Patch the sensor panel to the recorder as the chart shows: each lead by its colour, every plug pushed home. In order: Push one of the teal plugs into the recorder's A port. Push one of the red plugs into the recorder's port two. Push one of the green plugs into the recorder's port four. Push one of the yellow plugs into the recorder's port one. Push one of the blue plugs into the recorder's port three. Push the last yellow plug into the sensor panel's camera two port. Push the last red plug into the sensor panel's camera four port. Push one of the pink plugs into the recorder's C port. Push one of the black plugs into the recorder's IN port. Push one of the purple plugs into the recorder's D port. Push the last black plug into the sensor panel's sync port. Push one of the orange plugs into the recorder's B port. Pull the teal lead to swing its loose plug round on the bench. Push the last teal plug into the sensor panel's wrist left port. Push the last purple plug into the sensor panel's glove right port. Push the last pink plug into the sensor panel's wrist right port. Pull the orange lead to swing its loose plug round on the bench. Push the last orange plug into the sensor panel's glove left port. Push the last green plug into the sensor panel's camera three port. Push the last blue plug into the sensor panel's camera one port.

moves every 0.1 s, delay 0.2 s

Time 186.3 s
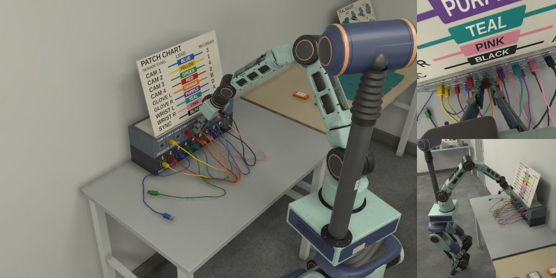C534 R493750634462586534567501574016e580638573

R496499503
R495500504e500504505
R495500505e500505505
R494500506e499504504
R493500506e498504503
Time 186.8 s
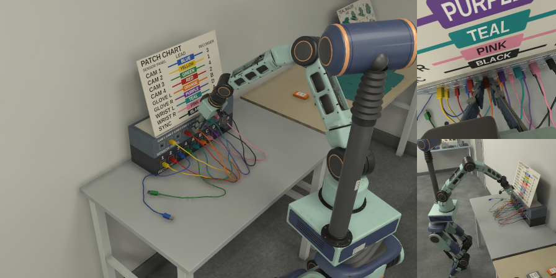C534 R491750636463586534567500574016e579640575

R492500507
R493500507
R492501507
hold
hold
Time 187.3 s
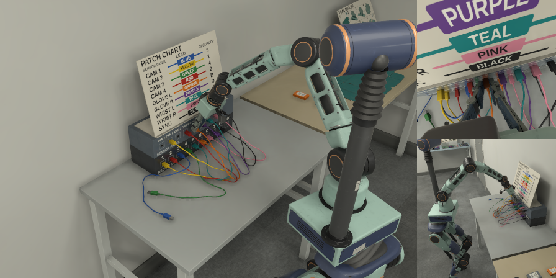C534 R490750637463587533567500574016e579642577

R497501503502500502515
R500501500502500502512
R501501500
R502500499
R503495498
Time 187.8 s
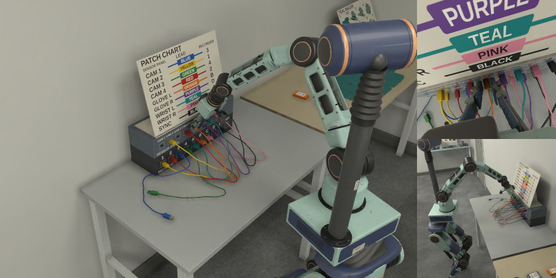C534 R490750637462586534567500574028e579641576

R504490495
R504482487
R501478477500499500500
R490484464500496500500
R478494455499493500500
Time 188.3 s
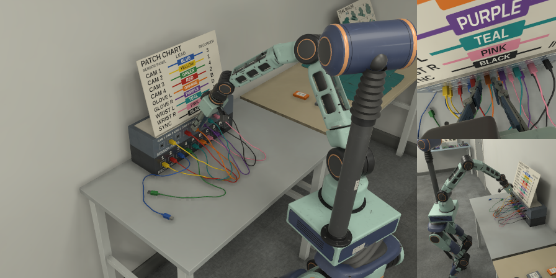C534 R491745633462586535567500574028e581637572

R469502451499491499500
R467505453500490499500
R466509452500488499500e484505497
R468513454499487500500
R469519457499487500500
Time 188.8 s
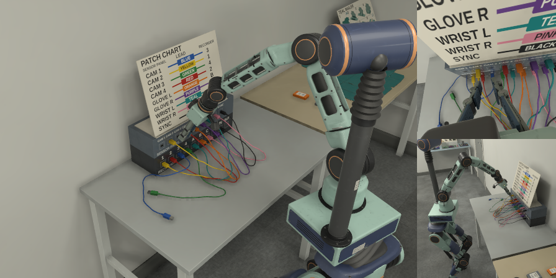C534 R478743608458586529555499583028e577633564

R470525458499487500500
R472532460499488500500
R476536464500489500500
R477537466500490500500
R479535470500492500500
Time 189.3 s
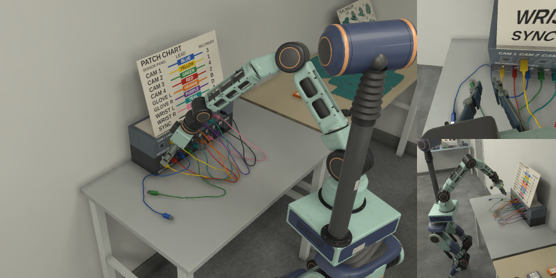C534 R462756586453587517535500594028e565640564

R484529477500494500500
R489520483
R495510491
hold
hold
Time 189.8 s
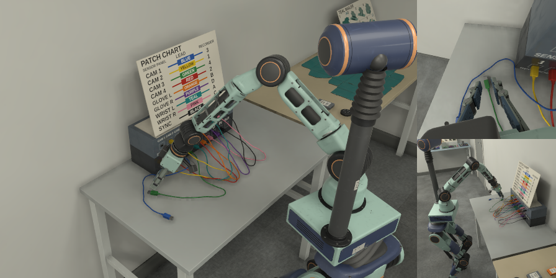C534 R453772573452587512524500597028e550650561

hold
R500505500
R499510500500501500500
R499516500
R500518500
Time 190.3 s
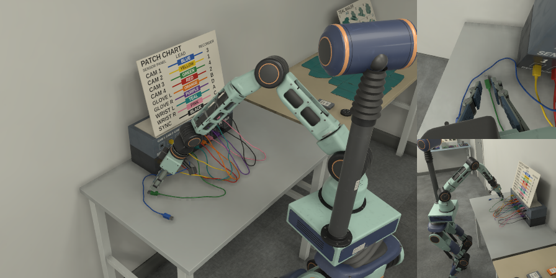C534 R453773573452587512524500597028e549650560

R500515500
R500510500
R500506501
R500503501
R500501500
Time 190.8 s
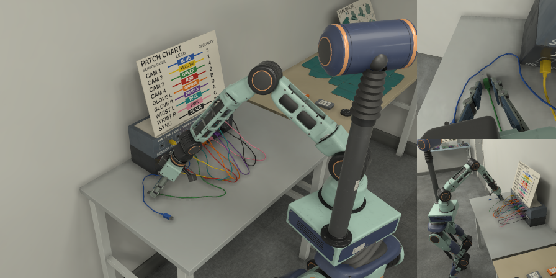C534 R453781573452587512525500597028e544654557

hold
hold
R500500500500500500490
R500500500500500500490
R500500500500500500474
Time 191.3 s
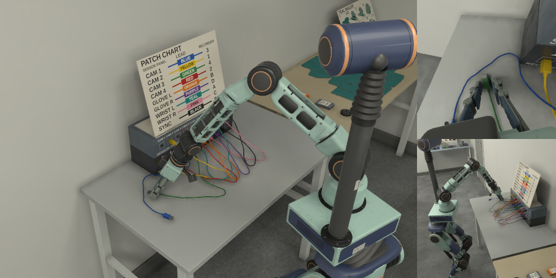C534 R453781573452587512525500597028e544654557

hold
hold
R500498500
R502488500
R505477502
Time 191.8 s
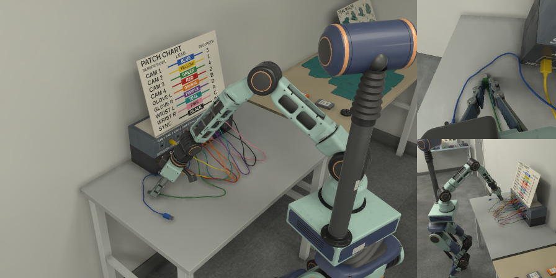C534 R453781573452587512525500597014e544654556

R512467508500503500500
R519461515500506500500
R523459521500509500500e533474507
R526460527499512500500e534475505
R528462530499513500500e532477500
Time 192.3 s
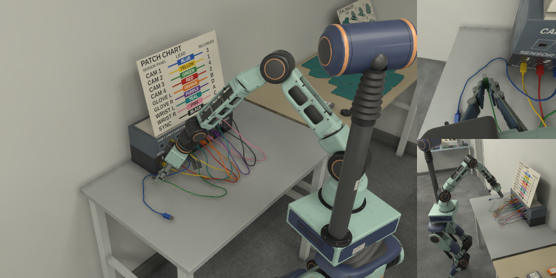C534 R459765577452586516531500595014e553645558

R529464531500513500500e531479497
R532469535501514500500
R533477537500514500500
R536488540500513500500
R534498542500512499500
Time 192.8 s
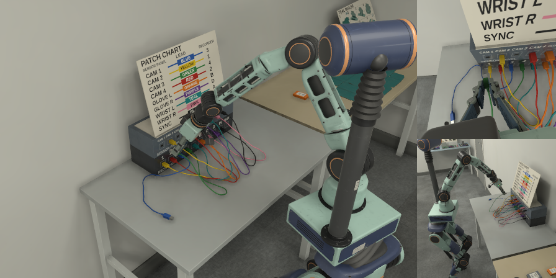C534 R475746594457586527553500585014e570632557

R513508539500509500500
R492514536500507500500
R482514527
R483509517501501500500
R490504508
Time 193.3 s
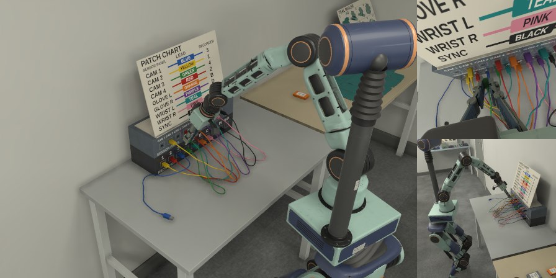C534 R482748614462587533567501574014e573633561

hold
hold
hold
R500500500
hold
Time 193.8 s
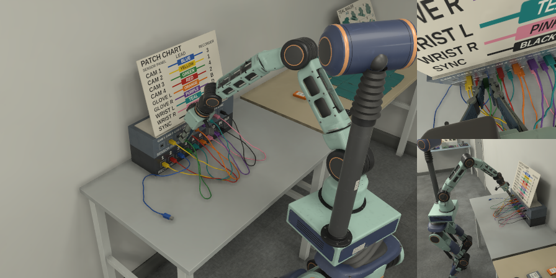C534 R479750617462586534567500574014e569637564

R499500501
R498501501
R497501502
R497500503
R496500503
R496500503
R496500504
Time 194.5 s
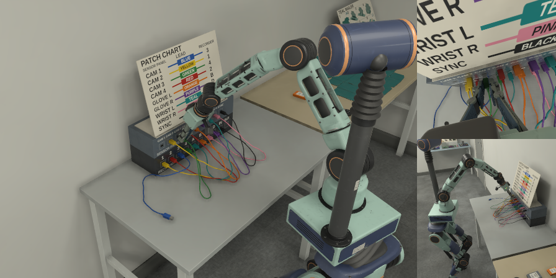C534 R477750618462586534567500574014e569638565

R495500505
R494500505
R494500505
R493500506
R492500507
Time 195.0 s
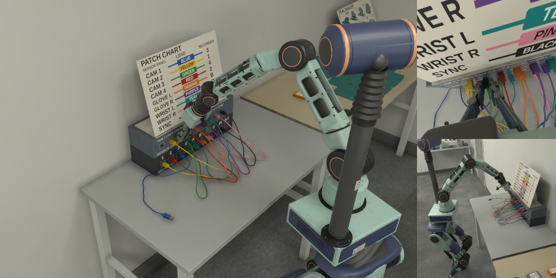C534 R476750620463587534567500574014e568640567

R492500507
R492500507
R491500508
hold
hold
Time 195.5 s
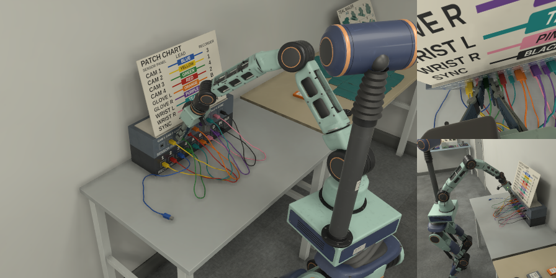C534 R475750620463587533567500574014e567641568

R496501504502500502514
R499501501
R501501498
R502500498
R503495498
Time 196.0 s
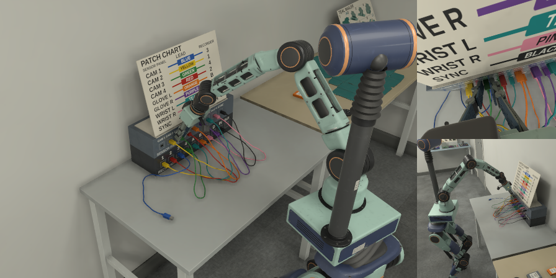C534 R475750621463586534567500574024e567640567

R505490495
R507481486500502500500
R508478476499505500500e509482480
R502486465499516499500e493486469
R496498459499527498500
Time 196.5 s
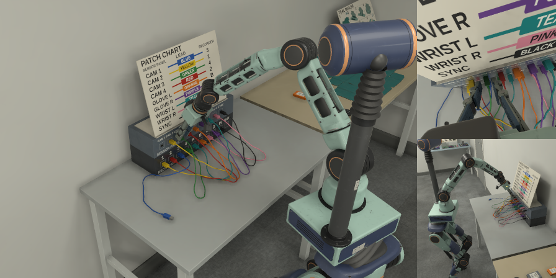C534 R477746618463586535568500573028e570636563

R491506460499533498500
R492508465499534499500
R494510469498534499500
R494511470498534499500
R494512472498534500500
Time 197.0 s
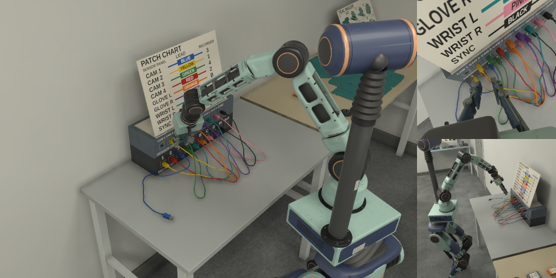C534 R475744598483587545594500535028e558635547

R494512474498533500500
R495512475498533500500
R495513475499533500500
R495514475499533501500
R494514476498532501500
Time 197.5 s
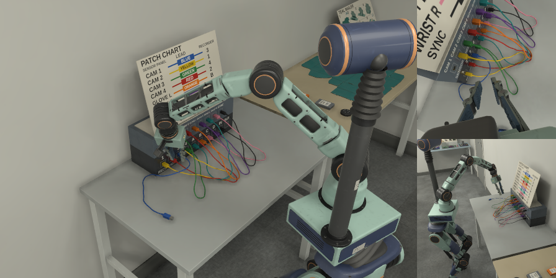C534 R473749585510589544598500479028e541648539

R494513476498533501500
R494514475499533501500
R494514474499532502500
R494514473499533502500
R493515472499533502500
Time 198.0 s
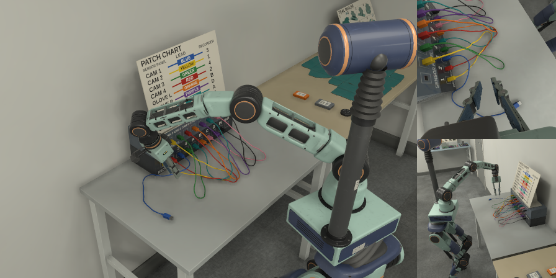C534 R469757570534590526562500422028e528667537

R493517471499532502500
R494514476500525501500
R496510481500517501500
R496509483500514501500
R497509484500514501500e497506490
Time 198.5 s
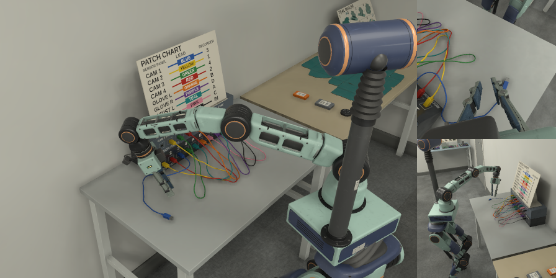C534 R466765556540592504510500400028e522683537

R496510483500513501500e494508477
R495511479500511501500e493512468
R494509480500508501500e495513473
R496505488500505501500e497507486
Re499501497
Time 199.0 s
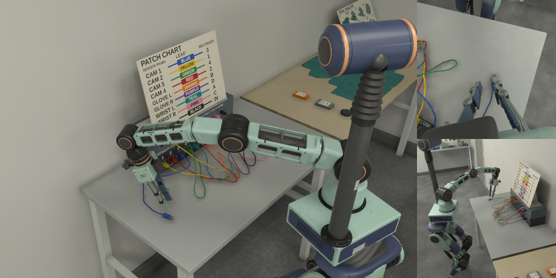C534 R464769547538592496487501401028e520688528

hold
hold
R499506502499501500500e499509499
R498512502499502500500e498516499
R498517500500502500500e498515499
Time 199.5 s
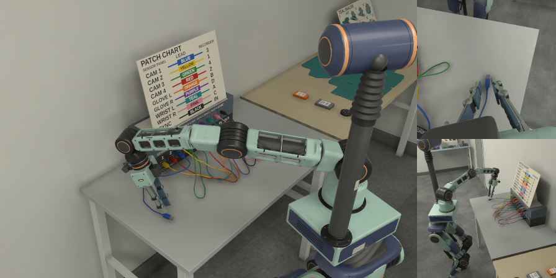C534 R463771543537593493481501402028e519690525

R499518500e499511500
R500515500e499509500
R500510500e499507499
R500506500
R500504500
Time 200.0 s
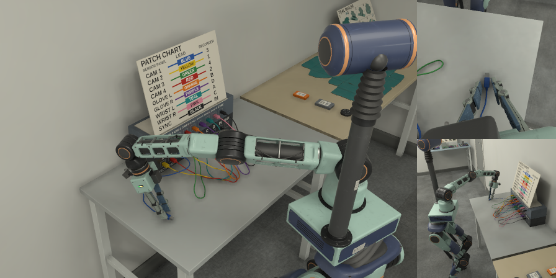C534 R462779544537593492478500402028e518697525

hold
hold
R499500500500500500490
R499500501500500500490
R500500501500500500472
